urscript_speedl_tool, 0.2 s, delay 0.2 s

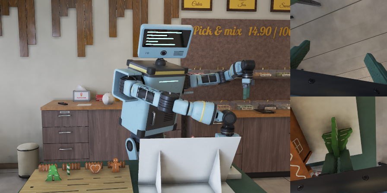R 417 476 1347, 0 100 0, 100 0 9, 7. L 668 216 1782, -1 100 0, 48 0 88, 110. Base. Camera 1367, 0 12 99, 100 0 0

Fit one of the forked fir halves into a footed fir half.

speedl(in_tool([0.000, 0.000, 0.004, 0.00, 0.00, 0.00]), a=5) # right
rq_move(219) # right
speedl(in_tool([0.000, 0.000, 0.000, 0.00, 0.00, 0.00]), a=5) # left
rq_move(0) # left
set_base([0.000, 0.000, 0.00])
